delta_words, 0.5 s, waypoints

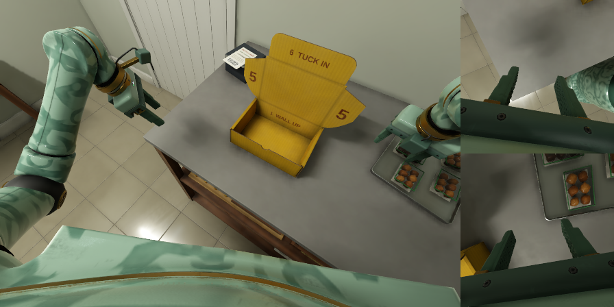R 413 408 245, 19 96 19, 71 0 -70, 69. L -204 407 357, 35 93 13, 34 1 -94, 55. Base. Head 8 61. Camera 534, 0 87 49, 100 0 0

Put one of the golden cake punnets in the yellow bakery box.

R right 90 down 20 near 35 tipleft 1 L right 0 B500500500
